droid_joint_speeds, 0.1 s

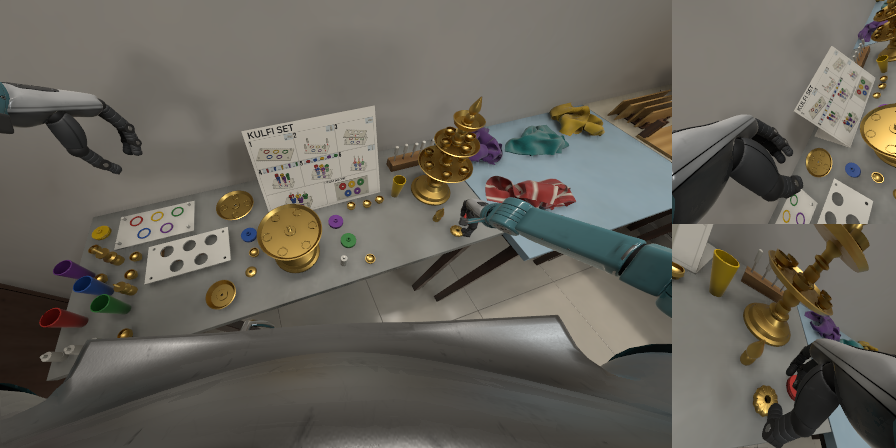R joints 33 61 -65 84 26 -37 67, 459 -435 53, -2 0 -100, 96 -28 -2, 30, tips 15 16 109, 16 77 110, 6 44 73. L joints 77 85 -60 125 80 -71 30, 411 349 413, 0 0 -100, -98 20 0, 30, tips 15 -25 124, 24 -69 125, 6 -69 126. Torso joints 459. Base. Head -3 59. Camera 95 -3 681, 52 -3 -85, -5 -100 0

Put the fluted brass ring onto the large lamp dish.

[-0.01, 0.00, -0.04, -0.09, 0.00, 0.14, -0.10, 0.65, 0.000, 0.000, 0.000, 0.000, 0.000, 0.000, 0.000, 0.000, 0.000, 0.00, -0.01, 0.00, 0.00, 0.00, -0.01, 0.01, 0.69, 0.000, 0.000, 0.000, 0.000, 0.000, 0.000, 0.000, 0.000, 0.000, 0.000, 0.000, 0.000, 0.00, 0.00, 0.00]
